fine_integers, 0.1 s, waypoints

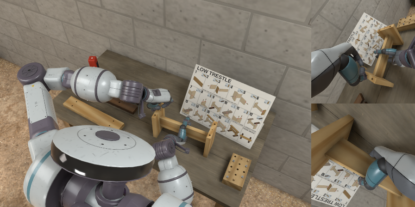R 676 19 99, 98 8 16, 16 2 -99, 24, tips 22 29 150, 30 81 151, 6 66 150. L 606 132 231, 22 16 -96, -81 58 -9, 0, tips 24 -46 133, 27 -70 135, 9 -55 82. Base. Camera -73 -300 1222, 53 36 -77, 51 -86 -4
67626,1937,9868,-11191,10357,-12164,2399,2229,2875,14955,3033,8053,15084,600,6575,14997,60555,13211,23131,-13208,25457,521,0,2441,-4593,13290,2716,-6980,13546,884,-5485,8201,0,0,0

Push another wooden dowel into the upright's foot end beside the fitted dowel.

67569,1979,9925,-11300,10221,-12285,916,2660,7164,13554,3006,6625,14777,680,5826,14794,60690,17906,22992,-14477,24817,848,12,2507,-4803,13233,2774,-6807,13467,884,-5486,8398,-15,44,2
